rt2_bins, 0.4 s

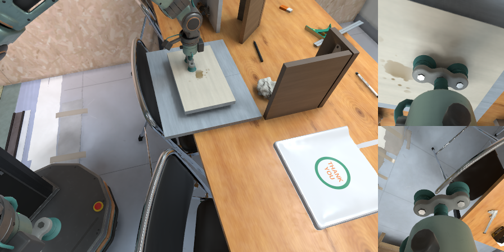R 513 27 304, 0 0 -100, 0 100 0, 40. L 374 698 57, 1 0 -100, -70 71 0, 0. Camera 740 94 696, -30 47 -83, 86 51 -2

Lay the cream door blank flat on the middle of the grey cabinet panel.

0 128 128 128 128 128 128 0 126 130 122 128 128 128 255
